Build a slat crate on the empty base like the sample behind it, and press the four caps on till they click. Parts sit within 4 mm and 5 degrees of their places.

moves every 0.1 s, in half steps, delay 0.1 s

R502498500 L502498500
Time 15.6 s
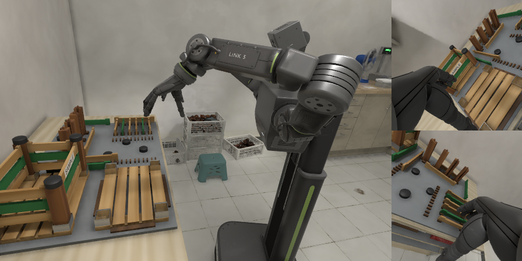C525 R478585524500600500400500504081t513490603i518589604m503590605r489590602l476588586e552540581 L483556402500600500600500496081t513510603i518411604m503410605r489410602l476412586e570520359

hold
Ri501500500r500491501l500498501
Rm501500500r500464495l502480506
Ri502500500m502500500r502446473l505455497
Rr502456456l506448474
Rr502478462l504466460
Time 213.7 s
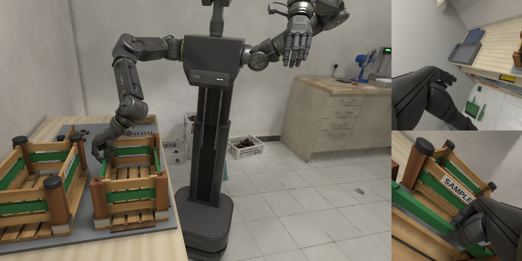C525 R433605407498600497402497482004t512529605i519546605m506547605r491536547l482535543e438524477 L566515411500600500527500596081t513510603i518411604m503410605r489410602l476412586e626479486

R499514504t500501500i500499500m500499500
Rt500499500i500501500m500501500
R498502502t500499500i499502500m500502500
Rt500498499i499502499m500503499
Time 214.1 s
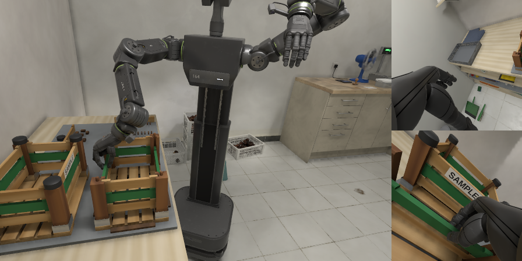C525 R433609407498600497402497482007t512528605i519546606m506547606r491536547l482535543e439527477 L566515411500600500527500596081t513510603i518411604m503410605r489410602l476412586e626479486

Rt500498500i500503500m500503500
Rt501493500i500509500m500507500r500500502l500500501
Rt501495500i501508500r500499503l500498504
Rt501497500m500505500r500498506l500499503
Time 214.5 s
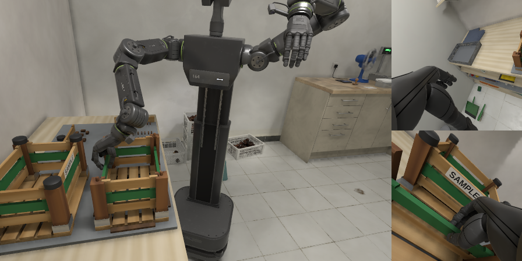C525 R433609407498600497402497482013t512525605i519550606m506551605r491536547l482535543e439528477 L566515411500600500527500596081t513510603i518411604m503410605r489410602l476412586e626479486

Rr500499503
R498494502l501499503
R498470502r500500502
R499438504
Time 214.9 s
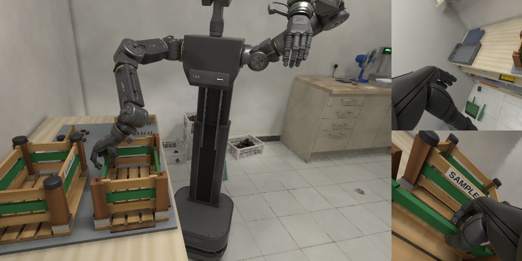C525 R433609407498600497402497482022t513522605i520556605m506556605r491534552l481533547e439528477 L566515411500600500527500596081t513510603i518411604m503410605r489410602l476412586e626479486

R497404507500498500500e479436517
R493382514500494500500r500500502l500500501e472422522
R471380530500486500500e451412542
R451392553502478500500
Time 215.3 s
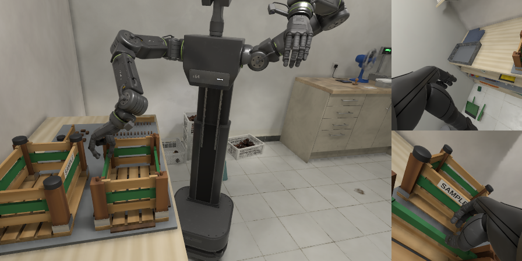C525 R432596408498600497402497481022t513522605i520556605m506556605r491534554l482532549e435518479 L566515411500600500527500596081t513510603i518411604m503410605r489410602l476412586e627479486

R428424576502468500500
R412454591502462498500
R404484601504460497500e389492627
R405502603502462498500e392522634
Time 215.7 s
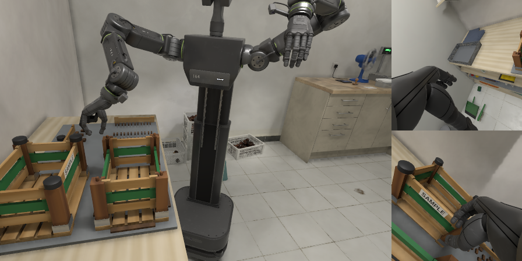C525 R422581418498600497406497466022t513522605i520556605m506556605r491534555l482532550e421506493 L566515411500600500527500596081t513510603i518411604m503410605r489410602l476412586e627479486

R407516605502470500500e403552636
R407526603502478500500e419564635
R408536600e438568627
R408544598502498500500e456564613
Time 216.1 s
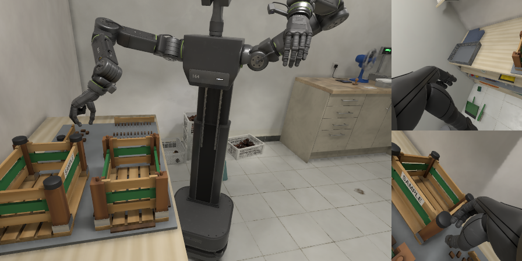C525 R406583435500600497414498448022t513522605i520556605m506556605r491534555l482532550e404512516 L565515411500600500527500596081t513510603i518411604m503410605r489410602l476412586e626479486

R411552596502506500500e469560600
R413558593502514500500
R415564593502518502500
R417564592500520502500
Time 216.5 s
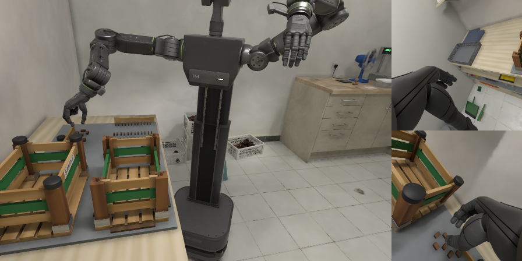C525 R391591451500600498414499449022t513522605i520556605m506556605r491534555l482532550e397522535 L565515411500600500527500596081t513510603i518411604m503410605r489410602l476412586e626479486

R417564592500520502500
R417564592502520500500
R415564593502520500500
R415564593502518500500
